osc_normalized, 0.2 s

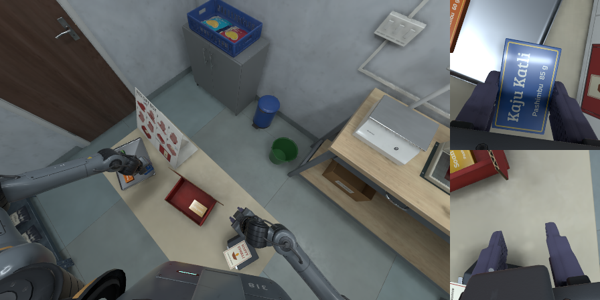R 196 -49 162, 19 29 -94, 83 -56 0, 45. L 366 487 102, 22 23 -95, 78 -63 2, 54. Base. Head 9 69. Camera 215 8 916, 36 5 -93, 15 -99 0

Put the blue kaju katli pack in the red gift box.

[0.000, 0.000, 0.000, 0.000, 0.000, 0.000, 0.04, -0.170, -0.234, 0.027, -0.008, -0.012, 0.111, -0.11, 0.000, 0.000, 0.000, 0.000, 0.000]
